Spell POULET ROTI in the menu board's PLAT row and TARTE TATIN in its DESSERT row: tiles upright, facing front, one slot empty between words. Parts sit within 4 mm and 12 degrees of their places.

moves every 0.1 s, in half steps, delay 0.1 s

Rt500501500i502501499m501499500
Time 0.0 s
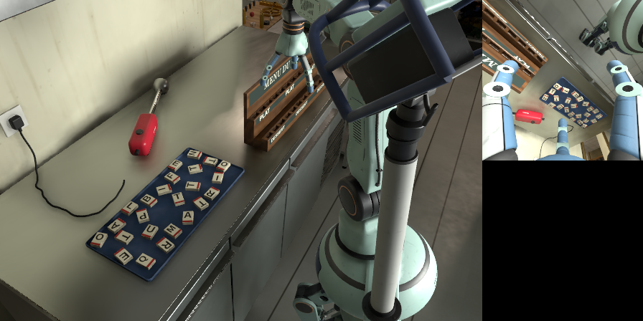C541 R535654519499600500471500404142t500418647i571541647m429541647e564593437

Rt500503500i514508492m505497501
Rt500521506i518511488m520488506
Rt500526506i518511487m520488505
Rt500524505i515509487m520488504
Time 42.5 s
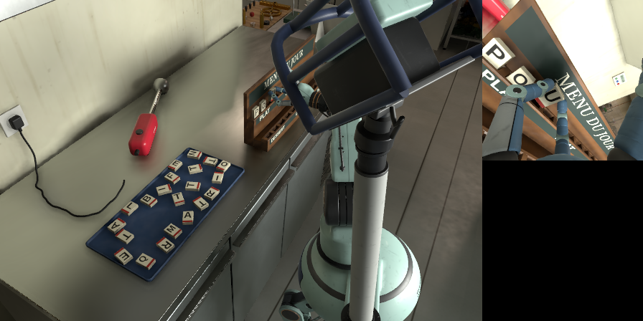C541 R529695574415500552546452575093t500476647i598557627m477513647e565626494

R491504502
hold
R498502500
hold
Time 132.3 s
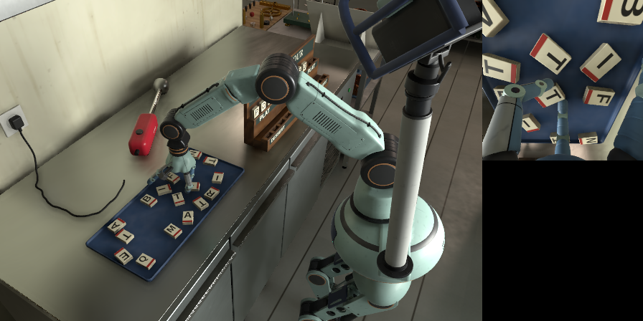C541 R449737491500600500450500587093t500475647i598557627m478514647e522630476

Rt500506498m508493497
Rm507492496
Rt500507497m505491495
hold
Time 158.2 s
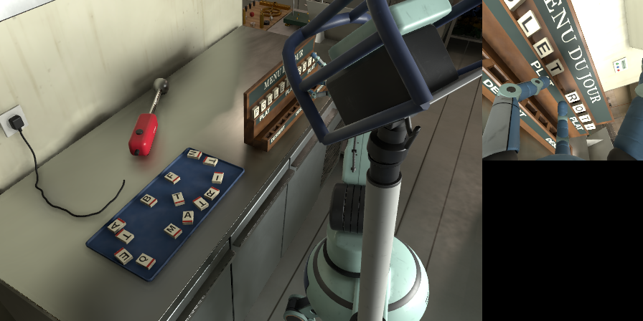C541 R564703597414517548531444576102t500468647i598557627m472516647e587645498

R428512407498462440500
R427512400500458440500
R430512399501454443500
R430512397502452447500
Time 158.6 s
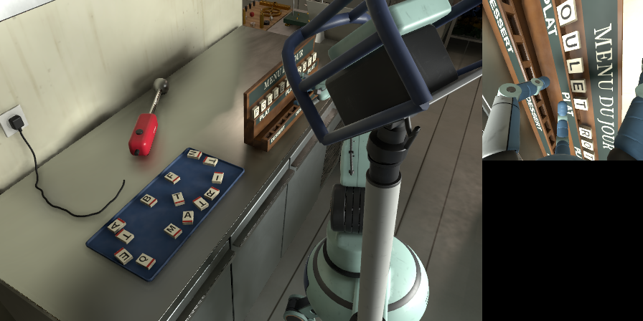C541 R548707577420554525484440578102t500468647i598557627m472516647e574627489

R431512395504450450500
R431512395505448454500
R429512393506444456500
R429512393507442461500
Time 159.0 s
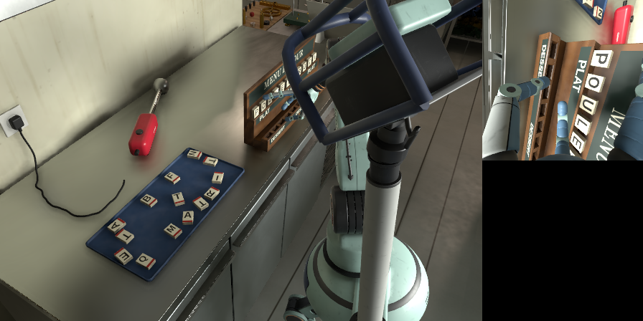C541 R534711553439580503438451561102t500468647i598557627m472516647e560615477

R427512394508440465500
R424512396507438469500
R424514397507438471500
R425514402508438475500
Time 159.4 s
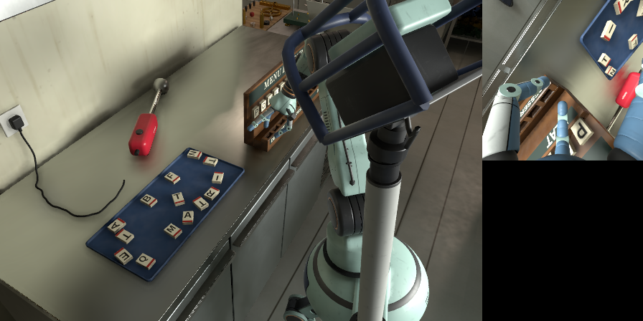C541 R519714530464593487408468524102t500468647i598557627m472516647e547608465

R422514403509436478500
R422514403509434480500
R422514405510434484500
R421516409509434488500
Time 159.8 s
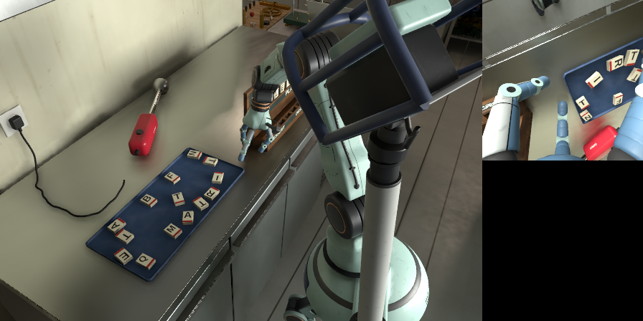C541 R503718509488598483404484475102t500468647i598557627m472516647e537606454

R419516411511434488500
R420518411511434490500
R420520413510432492500
R421522419512432493500
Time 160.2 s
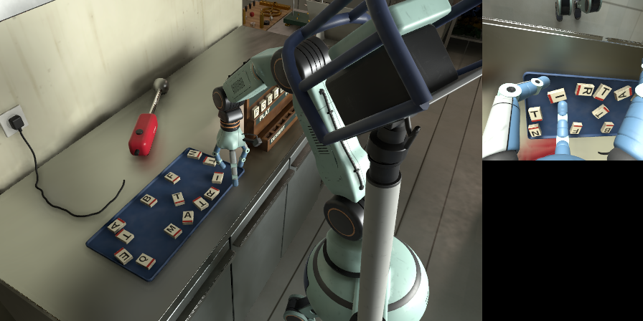C541 R486722490504599490427496431102t500468647i598557627m472516647e528606445

R433520435512440495500
R449518449511448496500
R467518467507464498500
R482516481502482499500
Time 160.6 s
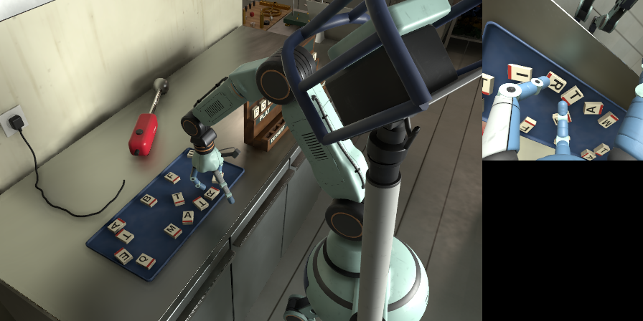C541 R473726477511599502463506407102t500468647i598557627m472516647e521608440

R492510492
R497504497
R500500500500500500500
hold
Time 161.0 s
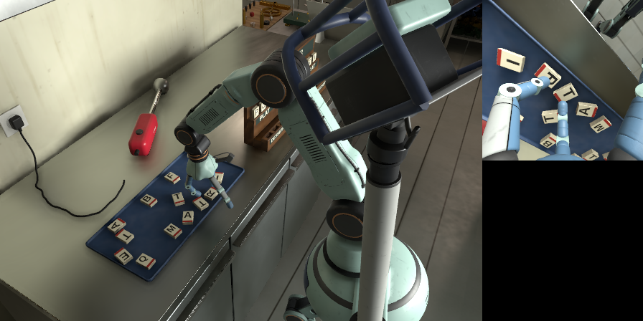C541 R471728475511599503468507406102t500468647i598557627m472516647e520608439

R500500500
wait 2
R499510498
R499520494498500500500
R499524496
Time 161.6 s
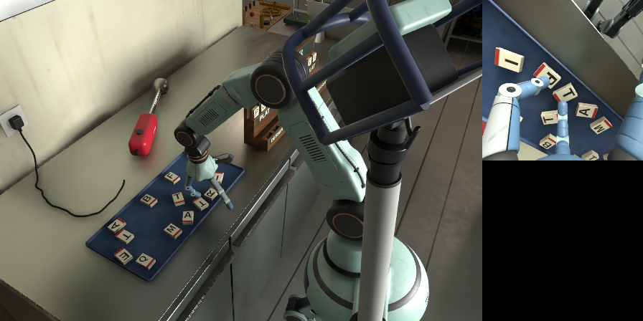C541 R471730474511599503467506406102t500468647i598557627m472516647e518609440

R499522498
R500518498
R500512500
R494506501
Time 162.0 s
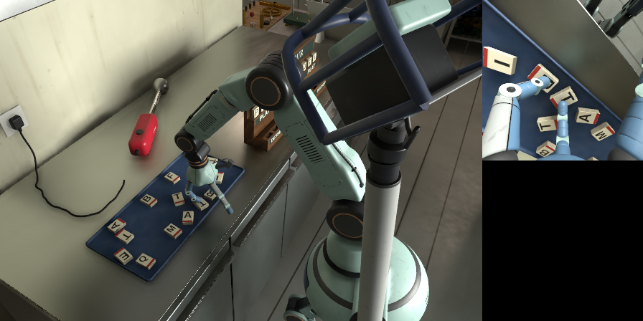C541 R471734474511599502467506406102t500468647i598557627m472516647e517611441

R489502504
R486502505
R487500503m497501500
R490492498m496501500
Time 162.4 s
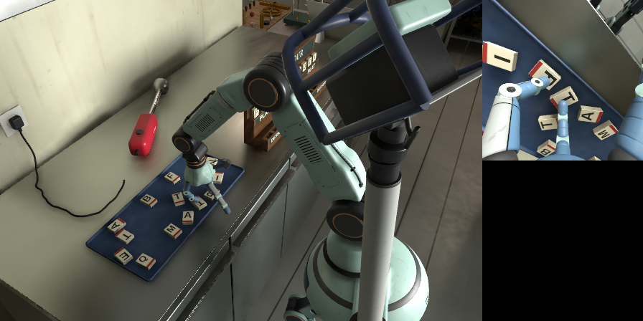C541 R468734475511599502467506406101t500468647i598557627m473516646e515612441

R494482490500498502500m495502501
R495478485498498508500m499500500
R497484479497500512500m501500500
R497490477497500514500m502499500
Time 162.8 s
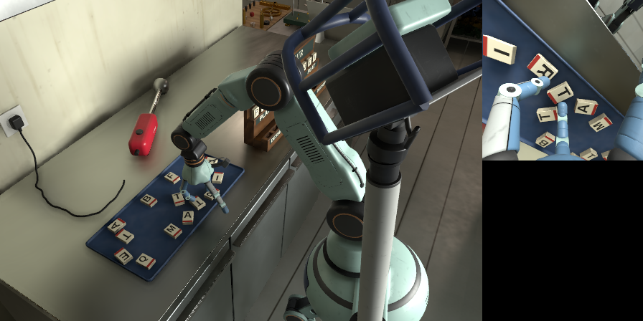C541 R467730472507600501468504405103t500468647i598557627m470517647e518609439

R497494479497500512500m502499500
R497496485498500508500
R496498489m501500500
hold
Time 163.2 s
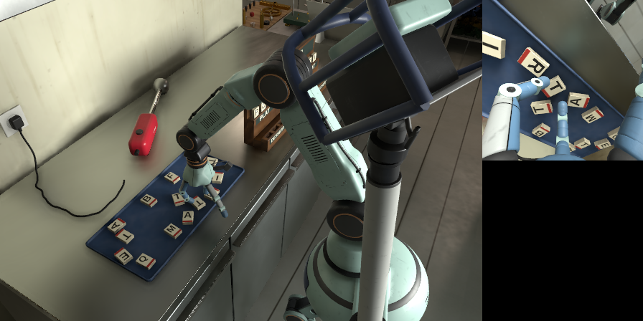C541 R466729468501600500468500405102t500468647i598557627m472516647e521607437

hold
hold
R500500500
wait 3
R500504500
R500508500500500502500
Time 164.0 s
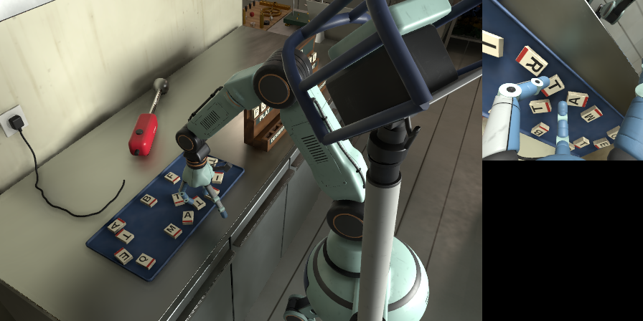C541 R466729468501600500468500405102t500468647i598557627m472516647e521607437

R500516498
R502524499500502502500
R500528500
R500526500
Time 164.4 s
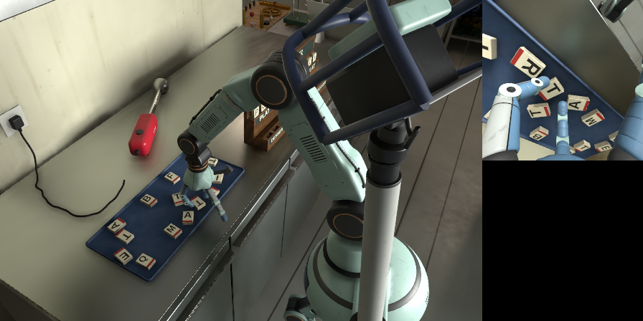C541 R466733468499600500467500406102t500468647i598557627m472516647e519608438

R500520500
R500512500
R502506500
hold
